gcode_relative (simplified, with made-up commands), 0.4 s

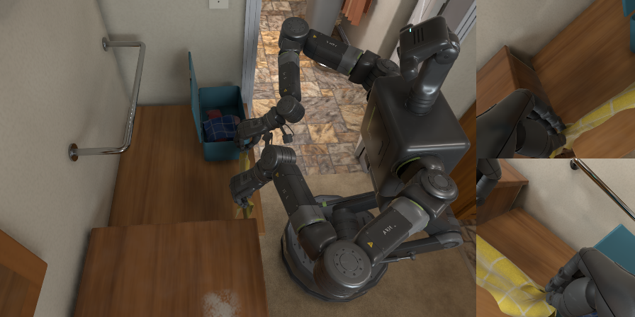R 505 -56 168, 21 2 -98, 97 9 21, 0, tips 14 38 125, 22 48 125, 3 49 126, -13 47 122, -28 49 110. L 497 130 170, -15 -1 -99, -99 -5 15, 0, tips 15 -37 125, 22 -51 126, 3 -49 126, -13 -47 122, -28 -49 109. Base. Camera 544 628 1021, -2 -60 -80, -100 -1 3

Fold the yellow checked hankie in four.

T1 G91 G1 X0.3 Y-0.1 Z-0.2 A0.0 B-0.2 C0.0 S0.1
T2 G91 G1 X0.3 Y-0.3 Z-0.8 A0.0 B-0.2 C0.0 S0.0
M100 (base) -0.3 0.0 0.0
